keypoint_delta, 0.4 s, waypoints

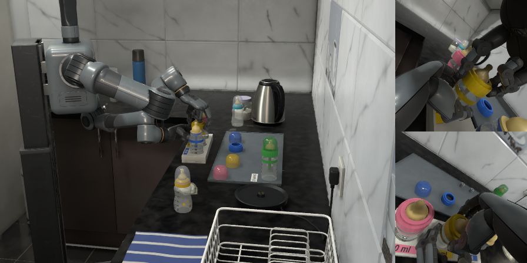R 1 609 1912, 2 100 1, 91 -2 -42, 53, tips 17 7 124, 26 77 125, 6 76 125, -14 43 56. L -4 662 1918, 95 26 -15, -16 0 -99, 48, tips 17 -12 123, 26 -76 124, 6 -77 124, -14 -43 57. Base. Camera 727, 0 32 95, 100 1 0

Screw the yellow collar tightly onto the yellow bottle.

R500500500487501506512500495t500497500i501511499m500512500r500498505 L501500500502501514497501485t505455487i498522494m500521493r500501500 B500500500
